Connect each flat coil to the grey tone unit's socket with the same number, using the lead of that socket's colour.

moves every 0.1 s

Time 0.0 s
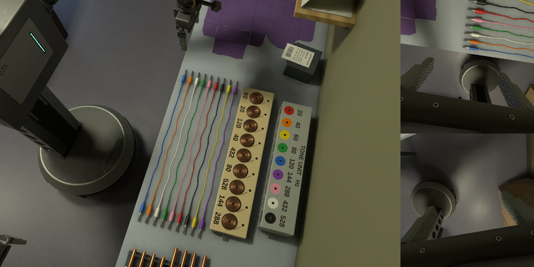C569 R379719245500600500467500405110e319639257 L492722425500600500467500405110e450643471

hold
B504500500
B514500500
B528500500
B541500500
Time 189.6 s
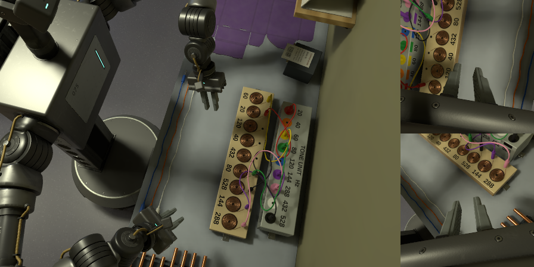C569 R484734278551575543565500424022e394688220 L508741362517587454410532528022e510671456

L462517445499500509500e508506437
L463517443499499509500e504507436
L463517442499499508500e501510438
L463517443499500508500e497515439
L462516444499500509500e493517440
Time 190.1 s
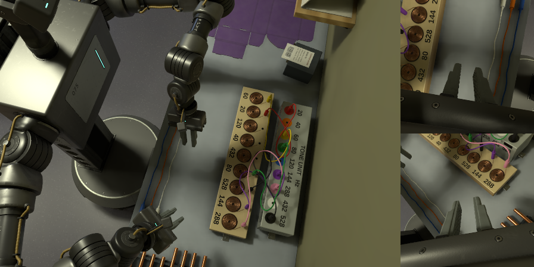C569 R484734278551575543565500424022e394688220 L490749334504588453406519527022e512676424

L462516444499500509500e490517443
L463517444499499508500
L463518443499499508500
L464520443499500508500
L467522445499500507500
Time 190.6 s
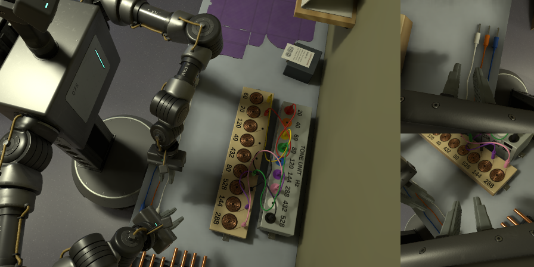C569 R484734278551575543565500424022e394688220 L471759305491588453404504526022e504686396

L472529447499500506500
L477533452499500504500e474526459
L486524469
hold
hold
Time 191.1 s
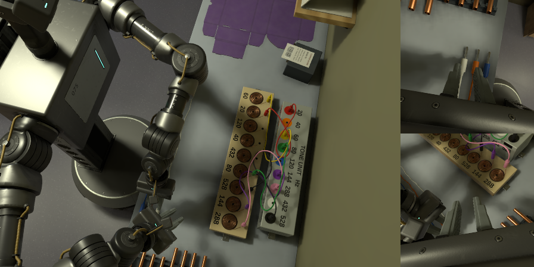C569 R484734278551575543565500424022e394688220 L462769289487587452404500526022e493696379

hold
hold
hold
L500512495493499502500
L501522491487499504500
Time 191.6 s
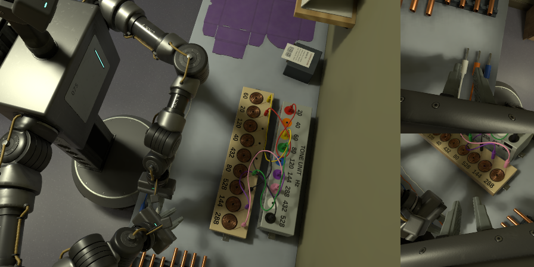C569 R484734278551575543565500424022e394688220 L463770288487585449403500526022e494698380

L502527492486499504500
L502524494488500503500
L500519496492500502500
L500515497496500501500
L500512499
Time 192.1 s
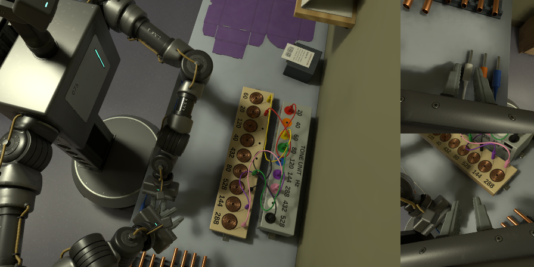C569 R484734278551575543565500424022e394688220 L463782285483575436403500525022e497714387

L500512500
hold
L500503500
L500503500500500500500
hold
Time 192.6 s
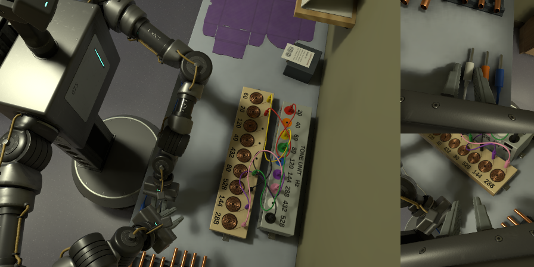C569 R484734278551575543565500424022e394688220 L463784285483574435403500525022e497717387

hold
L500503500501500500478
hold
hold
hold
L499493501e502490499
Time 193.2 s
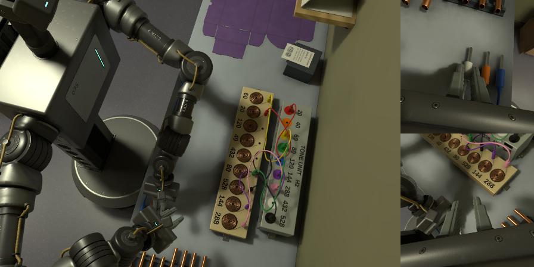C569 R484734278551575543565500424022e394688220 L463784285483574435403500525013e497717387

L500476501501501499500
L508460504501503494500
L519456511503505488500
L528461516504508482500
L535468519505510478500
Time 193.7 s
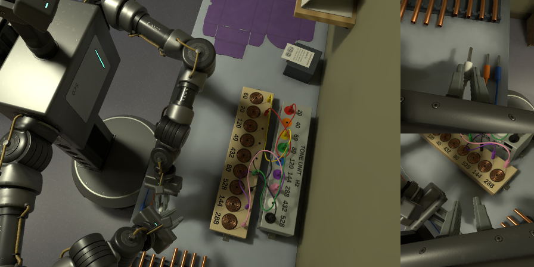C569 R484734278551575543565500424022e394688220 L470767289490578438406513532013e500699388

L538475520506512476500e501451505
L540477521507512476500e499453506
L539478521508512476500e496457504
L539478521508513476500e496461507
L540479521509513477500e494464505
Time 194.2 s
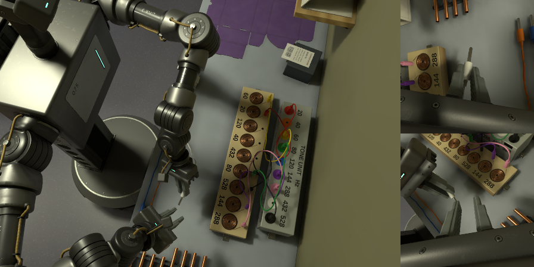C569 R484734278551575543565500424022e394688220 L489756299512584448427543553013e500677391

L541480522510513478500e493465506
L540481522511513478500e493469506
L539481521511513478500e492472505
L540481521512513478500e492474505
L540482522513513479500e491475505
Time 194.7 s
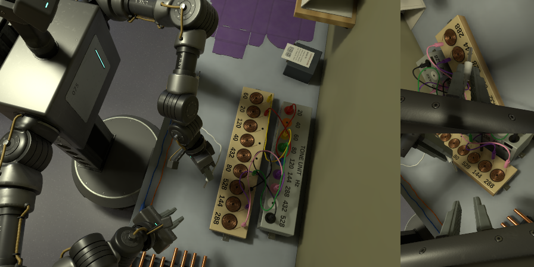C569 R484734278551575543565500424022e394688220 L509746310534584458462553576013e496662394

L540483522514513480500
L540484522514513481500
L540484522515513481500
L540485522516513481500
L540487522517512481500
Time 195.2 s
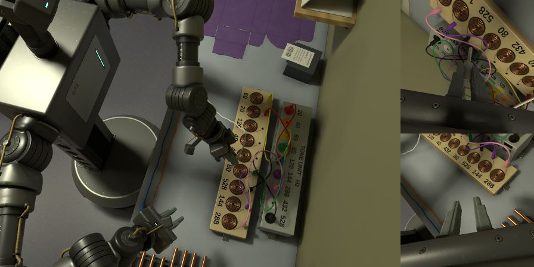C569 R484734278551575543565500424022e394688220 L528739319551580468494541591013e493653396

L539487522518511482500e500499502
L539493522519511483500e507509504
L538503521519511484500e510515502
L533519518516509486500e513524500
L521536511510506491500e518537500
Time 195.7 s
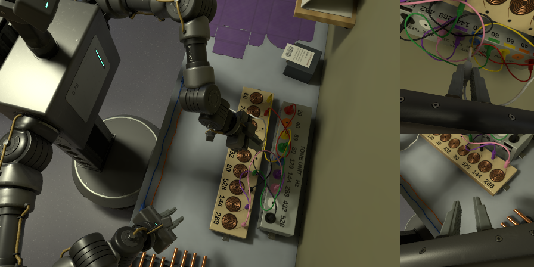C569 R484734278551575543565500424022e394688220 L549737331569569480522506597013e496658397

L510550506505503495500e519546499
L504555502e515546496
L500548501e512542498
L499535500e509534500
L499520500
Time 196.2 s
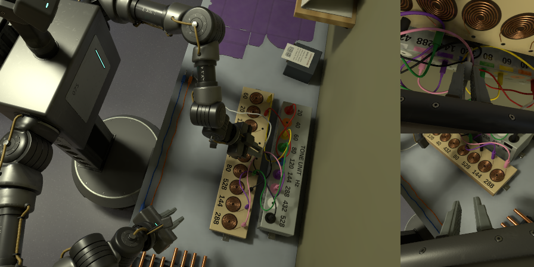C569 R484734278551575543565500424022e394688220 L551761332572567481525500597013e503679396

hold
hold
hold
hold
hold
L500504501500501500500
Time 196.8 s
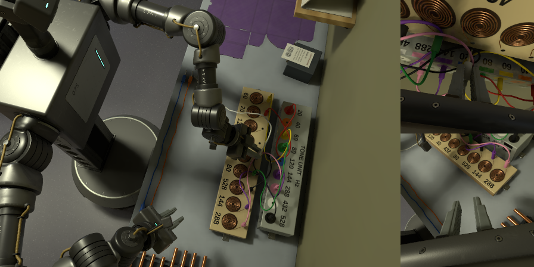C569 R484734278551575543565500424022e394688220 L551763332572567481525500597013e503681396

L500509501
L500513501
L501515501
L500516500
L500515500e502514500
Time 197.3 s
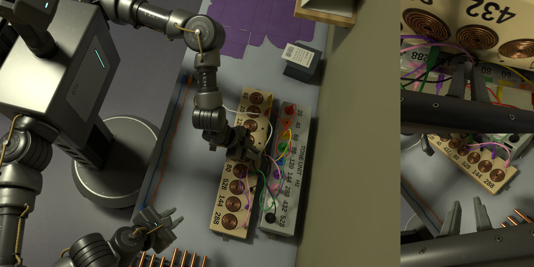C569 R484734278551575543565500424022e394688220 L551769332572567481526500597013e504685396

L500512500e502512501
hold
hold
hold
L500514500
